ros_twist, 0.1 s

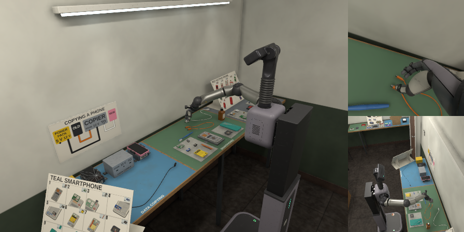R 669 -95 92, 3 29 -96, 86 -50 -13, 26, tips 12 20 105, 20 58 106, 5 59 105, -8 34 56. Base. Camera -384 1112 917, 63 -64 -44, -73 -69 -5

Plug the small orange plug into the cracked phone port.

twist: {linear: {x: 0.056, y: -0.089, z: -0.025}, angular: {x: -0.32, y: -0.15, z: 0.46}}
gripper: {position: 0.025}
thumb: {thumb_x: 0.000, thumb_y: 0.000, thumb_z: 0.000}
index: {index_x: 0.000, index_y: 0.000, index_z: 0.000}
middle: {middle_x: 0.000, middle_y: 0.000, middle_z: 0.000}
ring: {ring_x: 0.000, ring_y: 0.000, ring_z: 0.000}
cmd_vel: {linear: {x: 0.000, y: 0.000}, angular: {z: 0.00}}
